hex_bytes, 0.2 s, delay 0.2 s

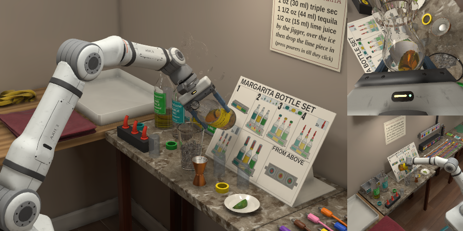R 130 665 1596, 62 77 -16, -77 63 3, 77. Base. Camera 865, 0 38 92, 100 0 0

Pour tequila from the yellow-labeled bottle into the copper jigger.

9057D588170C8E1A8463E800800800
